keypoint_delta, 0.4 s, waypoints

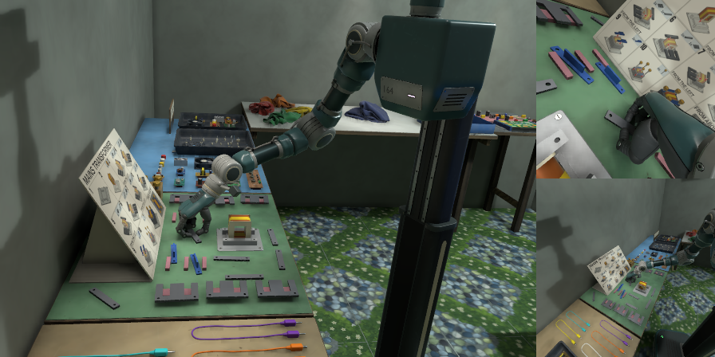R -174 648 1190, -1 100 0, -88 0 -47, 4, tips 18 33 106, 19 60 108, 6 43 66, -10 40 59, -21 40 53. Base. Camera 644, 2 35 93, 100 -7 0

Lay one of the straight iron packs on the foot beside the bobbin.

R509454500494501499504501500t500505498i501496498m500501497r500501499l500502498 B500500500
